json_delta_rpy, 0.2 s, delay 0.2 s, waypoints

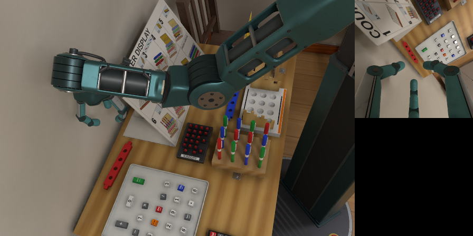R 504 -285 279, 0 0 -100, 38 92 0, 47, tips 0 -31 152, 28 16 152, -28 16 152. Base. Camera 517 260 936, -20 -54 -82, -87 48 -11

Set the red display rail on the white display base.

{"arm": {"position": {"x": 26.0, "y": 1.6, "z": 8.0}, "rotation": {"roll": -0.1, "pitch": -0.3, "yaw": 0.3}, "index": {"index_x": 0.3, "index_y": 0.0, "index_z": 0.0}, "middle": {"middle_x": 0.3, "middle_y": -0.1, "middle_z": -0.3}}}
